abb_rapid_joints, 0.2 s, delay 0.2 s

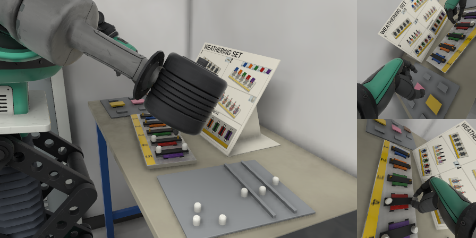R joints 64 38 -85 113 43 -53 30, 417 19 55, 1 -1 -100, 62 78 0, 1, tips 16 35 124, 16 59 126, 6 44 66, -10 42 58, -21 40 53. L joints 89 109 -97 124 98 -42 -22, 371 386 155, 0 0 -100, -86 50 0, 35, tips 15 -12 124, 15 -81 126, 7 -43 74, -10 -40 66, -21 -39 60. Torso joints 261. Base. Camera 65 -768 413, 39 85 -35, 91 -41 0
T_ROB_R: MoveAbsJ [63.5,38.2,-85.0,112.9,42.8,-52.6,29.6], vmax, fine, tool0;
T_ROB_R: g_MoveTo 1.5;
T_ROB_R: Set_thumb [15.7,35.1,124.5];
T_ROB_R: Set_index [15.6,59.3,125.8];
T_ROB_R: Set_middle [6.3,43.8,65.9];
T_ROB_R: Set_ring [-10.1,41.7,58.5];
T_ROB_R: Set_little [-21.5,40.4,53.0];
T_ROB_L: MoveAbsJ [89.0,109.3,-97.0,124.0,97.7,-42.0,-22.3], vmax, fine, tool0;
T_ROB_L: g_MoveTo 35.0;
T_ROB_L: Set_thumb [14.9,-12.2,124.3];
T_ROB_L: Set_index [15.4,-81.2,125.7];
T_ROB_L: Set_middle [6.6,-43.3,73.9];
T_ROB_L: Set_ring [-9.8,-40.4,65.8];
T_ROB_L: Set_little [-21.4,-38.9,59.6];
Set_torso [260.9];
Set_base [0.0,0.0,0.0];

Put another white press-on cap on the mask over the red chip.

T_ROB_R: MoveAbsJ [62.7,38.1,-85.3,112.4,41.9,-51.9,29.7], vmax, fine, tool0;
T_ROB_R: g_MoveTo 0.5;
T_ROB_R: Set_thumb [16.4,40.8,123.0];
T_ROB_R: Set_index [16.4,53.5,124.3];
T_ROB_R: Set_middle [6.3,43.9,66.1];
T_ROB_R: Set_ring [-10.0,41.7,58.1];
T_ROB_R: Set_little [-21.1,40.4,53.1];
T_ROB_L: g_MoveTo 35.4;
T_ROB_L: Set_thumb [15.1,-11.8,124.3];
T_ROB_L: Set_middle [6.6,-43.3,74.0];
T_ROB_L: Set_ring [-9.9,-39.9,65.2];
T_ROB_L: Set_little [-21.2,-38.9,59.6];
Set_base [-0.1,0.0,0.0];
